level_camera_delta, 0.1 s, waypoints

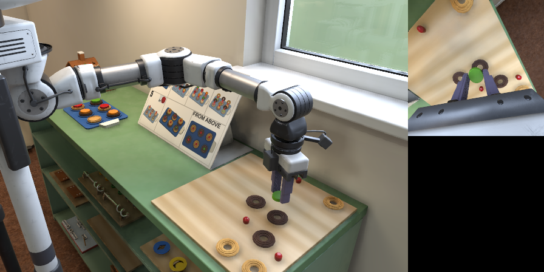R 180 480 635, 1 100 1, 30 1 -95, 32. Camera 560, 0 46 89, 100 0 0

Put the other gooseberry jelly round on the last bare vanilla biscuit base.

R440500550500496501498
